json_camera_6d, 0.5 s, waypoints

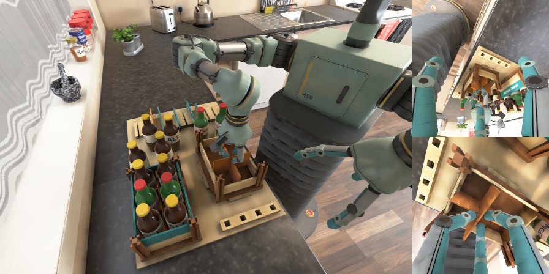R 83 58 615, 1 69 72, -32 -68 66, 19, tips 0 -18 146, 15 8 146, -15 9 146. L 263 96 408, -23 49 84, -27 80 -53, 142, tips 0 82 147, 71 -41 147, -71 -40 147. Base. Camera 607, -2 -69 -72
{"right": {"position": [0.083, 0.058, 0.615], "rotation": [-0.947, 0.240, -0.215, -0.322, -0.680, 0.659], "gripper": 0.019, "thumb": [0.000, -0.018, 0.146], "index": [0.015, 0.008, 0.146], "middle": [-0.015, 0.009, 0.146]}, "left": {"position": [0.263, 0.096, 0.408], "rotation": [0.938, 0.344, 0.051, -0.265, 0.803, -0.534], "gripper": 0.142, "thumb": [0.000, 0.082, 0.147], "index": [0.071, -0.041, 0.147], "middle": [-0.071, -0.040, 0.147]}, "base": [0.000, 0.000, 0.000]}

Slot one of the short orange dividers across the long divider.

{"right": {"position": [0.085, 0.056, 0.596], "rotation": [-0.948, 0.239, -0.210, -0.316, -0.630, 0.709], "gripper": 0.019, "thumb": [0.000, -0.019, 0.146], "index": [0.015, 0.008, 0.146], "middle": [-0.015, 0.009, 0.146]}, "left": {"position": [0.263, 0.096, 0.407], "rotation": [0.938, 0.342, 0.058, -0.260, 0.803, -0.536], "gripper": 0.142, "thumb": [0.000, 0.082, 0.147], "index": [0.071, -0.041, 0.147], "middle": [-0.071, -0.041, 0.147]}, "base": [0.000, 0.000, 0.000]}
